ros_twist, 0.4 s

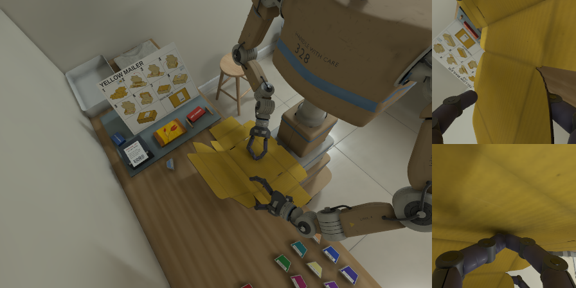R 307 -14 17, 62 51 -60, -63 77 0, 0, tips 0 -4 143, 0 5 145. L 440 107 119, 23 -91 -34, 54 41 -73, 63, tips 0 41 146, 0 -38 147. Base. Camera 615 285 950, -19 -44 -88, -81 57 -11

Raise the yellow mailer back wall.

right_twist: {linear: {x: 0.000, y: 0.001, z: 0.000}, angular: {x: 0.00, y: 0.00, z: 0.00}}
right_gripper: {position: 0.000}
right_thumb: {thumb_x: 0.000, thumb_y: -0.014, thumb_z: 0.016}
right_index: {index_x: 0.000, index_y: 0.021, index_z: 0.023}
left_twist: {linear: {x: -0.138, y: 0.010, z: 0.022}, angular: {x: 0.14, y: -0.67, z: -0.51}}
left_gripper: {position: 0.045}
left_thumb: {thumb_x: 0.000, thumb_y: -0.002, thumb_z: 0.000}
left_index: {index_x: 0.000, index_y: 0.000, index_z: 0.000}
cmd_vel: {linear: {x: 0.000, y: 0.000}, angular: {z: 0.000}}
